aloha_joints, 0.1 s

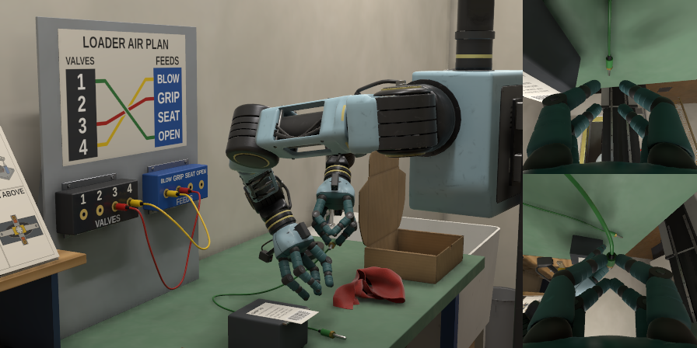R joints 101 53 -125 107 -41 52 -1, 385 -109 1075, -28 63 -73, -91 -41 0, 7, tips 19 -10 130, 19 14 131, -19 6 130, -19 -5 130. L joints 85 4 -118 68 -52 84 -41, 352 11 996, -61 6 -79, -10 -99 0, 23, tips 18 19 131, 19 -19 131, -19 -19 131, -19 19 131. Torso joints 864. Base. Camera -412 1306 1444, 56 -81 -15, -82 -57 0
[1.480, 0.065, -2.066, 1.194, -0.912, 1.468, -0.722, 0.20, 0.018, 0.019, 0.131, 0.019, -0.019, 0.131, -0.019, -0.019, 0.131, -0.019, 0.019, 0.131, 1.769, 0.930, -2.179, 1.867, -0.711, 0.909, -0.009, 0.07, 0.019, -0.010, 0.130, 0.019, 0.014, 0.131, -0.019, 0.006, 0.130, -0.019, -0.005, 0.130, 0.864, 0.000, 0.000, 0.000]

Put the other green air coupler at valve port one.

[1.457, 0.056, -2.079, 1.194, -0.928, 1.446, -0.720, 0.20, 0.018, 0.019, 0.131, 0.019, -0.020, 0.131, -0.019, -0.020, 0.132, -0.019, 0.019, 0.132, 1.768, 0.929, -2.179, 1.867, -0.710, 0.909, -0.009, 0.00, 0.019, 0.000, 0.126, 0.019, -0.002, 0.124, -0.019, -0.009, 0.122, -0.019, 0.009, 0.122, 0.864, 0.000, 0.000, 0.000]
